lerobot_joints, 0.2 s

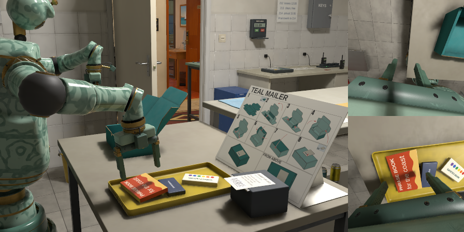R joints 66 95 -68 132 104 -87 -31, 359 -408 76, 12 -1 -99, 99 10 12, 102. L joints 83 58 -61 128 142 -136 108, 404 250 162, -1 1 -100, -17 -98 0, 46. Torso joints 256. Base. Camera 13 -1315 478, 44 87 -25, 89 -45 0
{"right_j1.pos": 66.4, "right_j2.pos": 95.4, "right_j3.pos": -68.2, "right_j4.pos": 132.0, "right_j5.pos": 104.0, "right_j6.pos": -87.3, "right_j7.pos": -30.8, "right_grip.pos": 92, "left_j1.pos": 83.2, "left_j2.pos": 57.9, "left_j3.pos": -61.2, "left_j4.pos": 127.7, "left_j5.pos": 141.8, "left_j6.pos": -135.9, "left_j7.pos": 108.5, "left_grip.pos": 42, "t1.pos": 255.9, "forward.pos": 0.0, "left.pos": 0.0, "turn_left.pos": 0.0}

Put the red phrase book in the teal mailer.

{"right_j1.pos": 63.7, "right_j2.pos": 93.3, "right_j3.pos": -70.7, "right_j4.pos": 129.9, "right_j5.pos": 98.3, "right_j6.pos": -83.0, "right_j7.pos": -31.7, "right_grip.pos": 92, "left_j1.pos": 83.2, "left_j2.pos": 58.0, "left_j3.pos": -61.3, "left_j4.pos": 127.7, "left_j5.pos": 141.8, "left_j6.pos": -135.9, "left_j7.pos": 108.5, "left_grip.pos": 42, "t1.pos": 255.9, "forward.pos": 0.0, "left.pos": -0.1, "turn_left.pos": 0.0}
